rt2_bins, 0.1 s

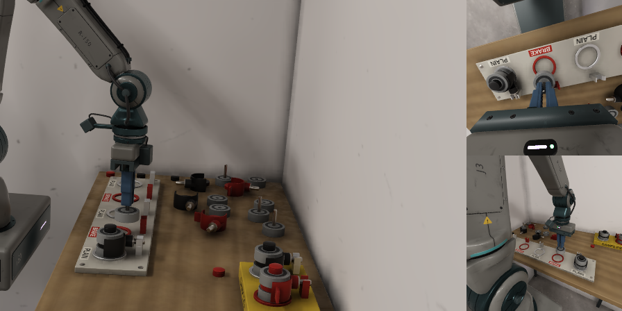R 378 -30 90, 1 0 -100, 11 99 0, 6. Camera 534 -1404 543, 4 97 -24, 100 -2 8

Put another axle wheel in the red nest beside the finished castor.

0 127 128 123 128 128 128 254
